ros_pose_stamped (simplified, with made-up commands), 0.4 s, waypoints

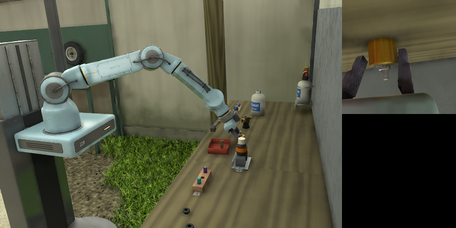R 747 319 27, 56 8 -82, -13 99 0, 52. Base. Camera 943 -940 534, -36 88 -30, 93 36 -7
pose: {position: {x: 0.7471, y: 0.3187, z: 0.0273}, orientation: {x: -0.060, y: 0.953, z: 0.021, w: 0.297}}
gripper: {position: 0.0522}
base: {forward: 0.0000, left: 0.0000, turn_left: 0.000}

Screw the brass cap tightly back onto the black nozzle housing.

pose: {position: {x: 0.7472, y: 0.3161, z: 0.0212}, orientation: {x: -0.060, y: 0.953, z: 0.022, w: 0.297}}
base: {forward: -0.0001, left: 0.0000, turn_left: 0.001}
